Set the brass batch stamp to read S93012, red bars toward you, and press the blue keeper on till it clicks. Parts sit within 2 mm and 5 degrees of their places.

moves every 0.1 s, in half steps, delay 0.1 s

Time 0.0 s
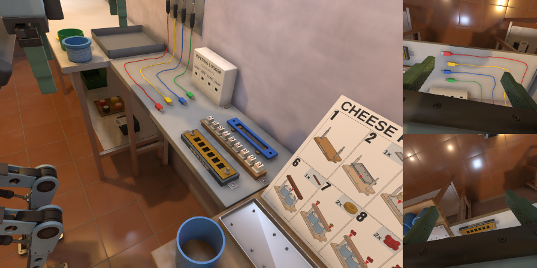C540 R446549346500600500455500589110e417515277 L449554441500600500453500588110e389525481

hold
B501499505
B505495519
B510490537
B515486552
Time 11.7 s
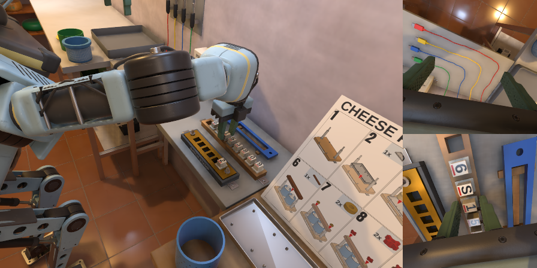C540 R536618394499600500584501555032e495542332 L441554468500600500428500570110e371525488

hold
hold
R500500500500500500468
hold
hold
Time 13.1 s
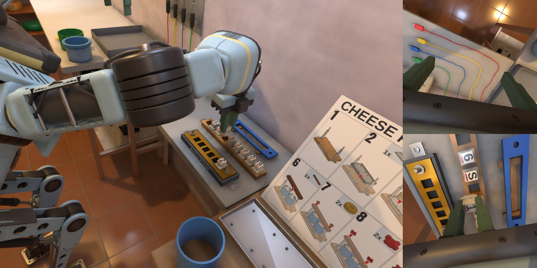C540 R534607389500600500584500555019e493539327 L441554468500600500428500570110e371525488

R470498413
R471508419
R480518440
R487530467
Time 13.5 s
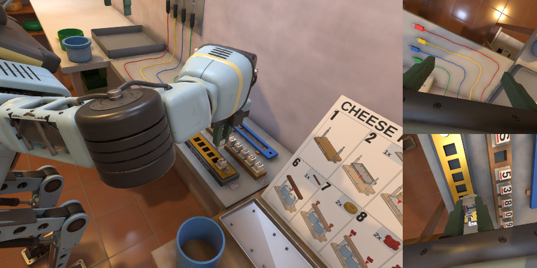C540 R528606372499600501584500555019e488545308 L441554468500600500428500570110e371525488

R495532486
R501524494
R500514498e502510498
Re502510498
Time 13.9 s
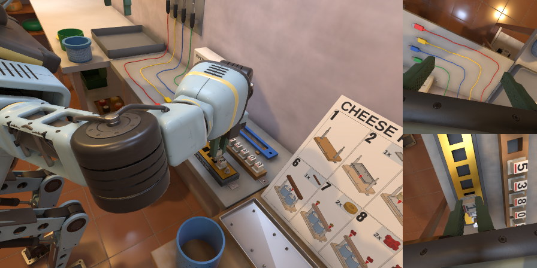C540 R527612369499600500584501555019e487551303 L441554468500600500428500570110e371525488

R500502502
hold
R500500500
hold
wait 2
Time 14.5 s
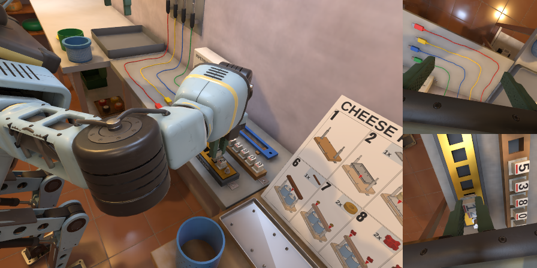C540 R527613369499600500584501555019e488552303 L441554468500600500428500570110e371525488

R500502500
hold
R500506500
R500510500
R500514500
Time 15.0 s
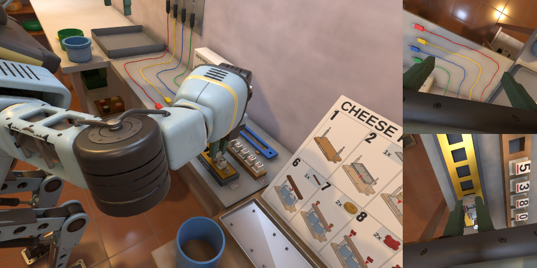C540 R527614369499600500584501555019e488552303 L441554468500600500428500570110e371525488

R500516500
R500514500
R500510502
hold
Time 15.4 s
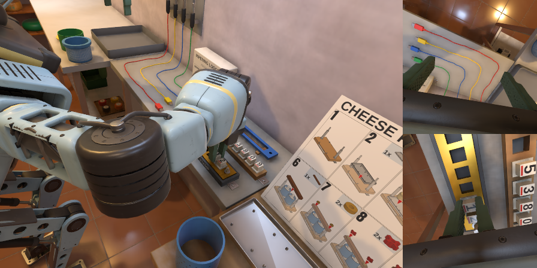C540 R527617369499600500584501555019e488553303 L441554468500600500428500570110e371525488

R500502500
hold
hold
R500502500500500500513
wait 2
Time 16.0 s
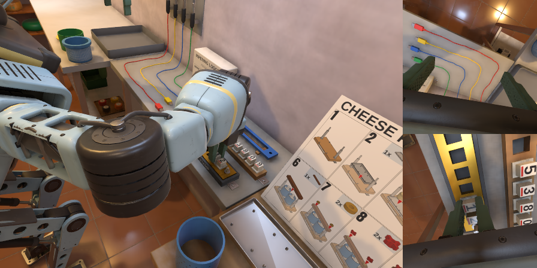C540 R527617369499600500584501555032e488553303 L441554468500600500428500570110e371525488

hold
R504486500
R508460499
R534452501
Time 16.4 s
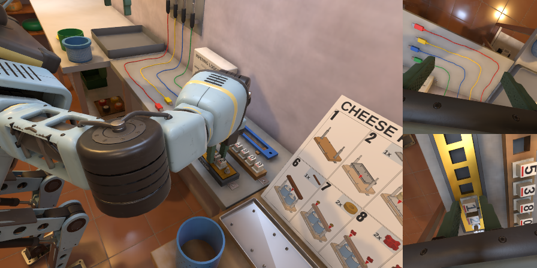C540 R527616369499600500584501555032e488553303 L441554468500600500428500570110e371525488

R574468505
R600492505
R600508505
R576522503
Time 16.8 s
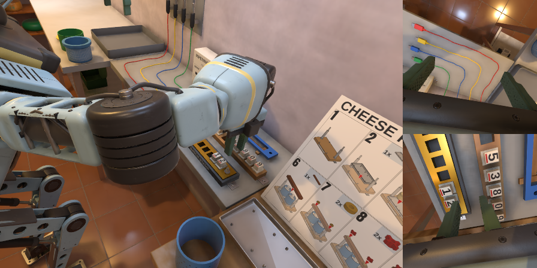C540 R543610369499600500584501555032e492546316 L441554468500600500428500570110e371525488

R542538502
R516540501
R504528500
R500514500
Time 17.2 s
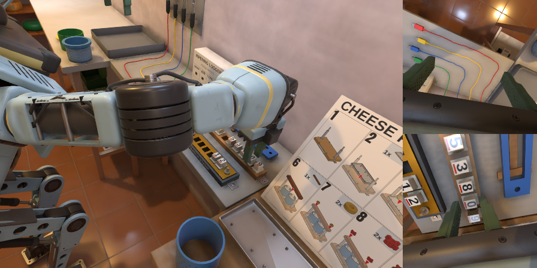C540 R551616370499600500584501555032e494547320 L441554468500600500428500570110e371525488

R500506500
hold
hold
hold
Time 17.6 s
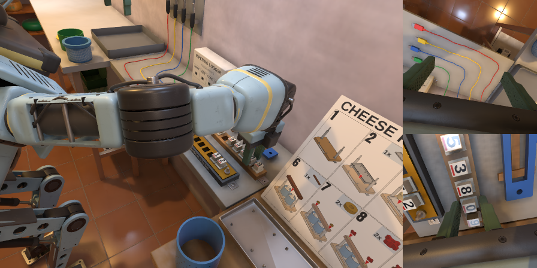C540 R552618370499600500584501555032e495548320 L441554468500600500428500570110e371525488

hold
R500500500500500500468
hold
hold
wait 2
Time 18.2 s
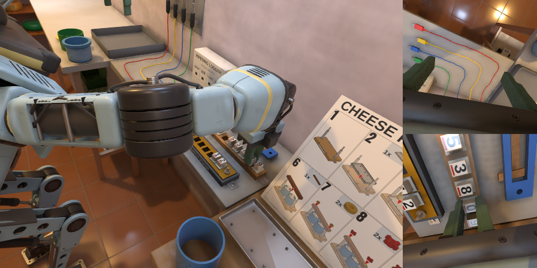C540 R552618370499600500584501555019e495548320 L441554468500600500428500570110e371525488

hold
R500488500
R500466500
R486448501
R461442504
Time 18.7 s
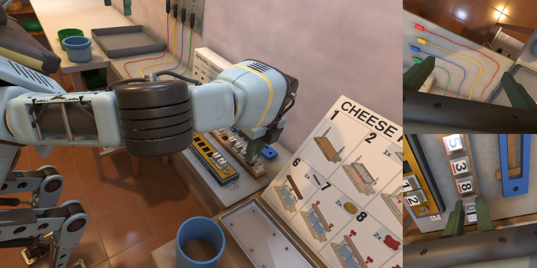C540 R551612370499600500584501555019e493546319 L441554468500600500428500570110e371525488

R435454508
R413478510
R405498511
R413506512
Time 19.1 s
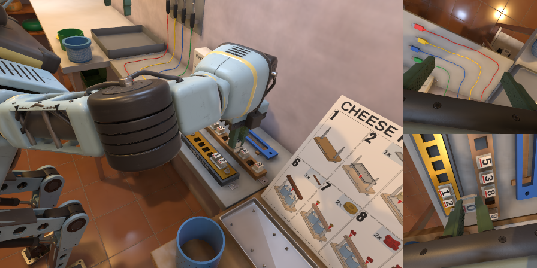C540 R534606372500600500584500555019e489545310 L441554468500600500428500570110e371525488

R433516510
R459530506
R482534502
R494526499
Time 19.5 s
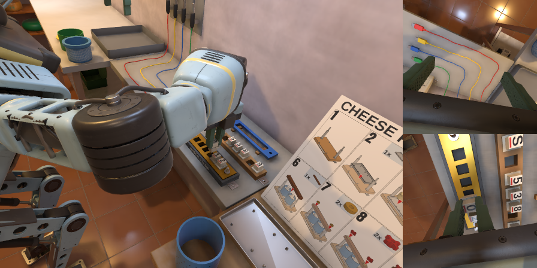C540 R524611374499600500584501555019e488547306 L441554468500600500428500570110e371525488

R500514500
hold
hold
R500500500
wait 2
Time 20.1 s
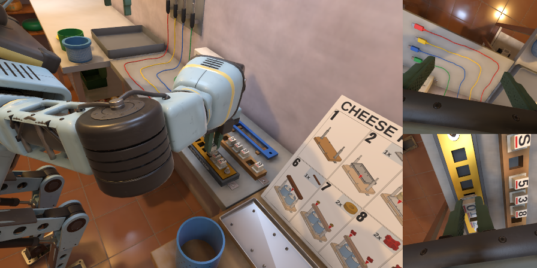C540 R523613374499600500584501555019e488548306 L441554468500600500428500570110e371525488

R500502502
hold
R500506500
R500508500
R500514500
